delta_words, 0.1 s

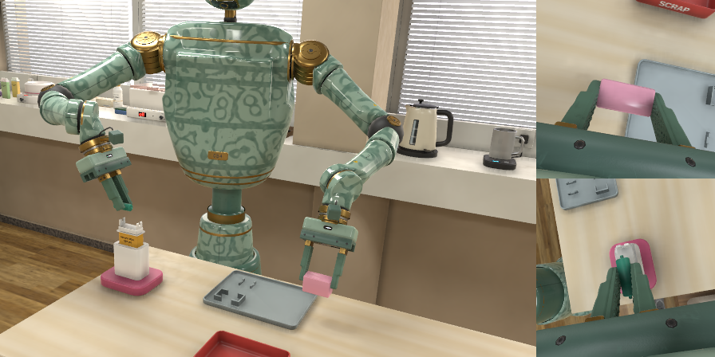R -305 369 997, 46 87 -19, -39 0 -92, 14. L 133 473 886, -21 87 -46, -91 0 41, 57. Base. Camera 563, 2 28 96, 100 -6 0

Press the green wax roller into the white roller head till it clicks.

R right 0 tipaway 0 close 14 L right 0 close 10 B500500500
